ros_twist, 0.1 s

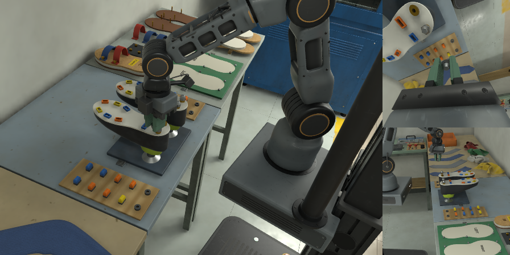R 373 250 239, -1 0 -100, -99 11 1, 17. Base. Camera -41 811 830, 36 -67 -65, -83 -55 10

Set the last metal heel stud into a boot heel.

twist: {linear: {x: 0.081, y: -0.206, z: 0.056}, angular: {x: 0.00, y: 0.05, z: 1.73}}
gripper: {position: 0.000}
cmd_vel: {linear: {x: 0.000, y: 0.000}, angular: {z: 0.00}}
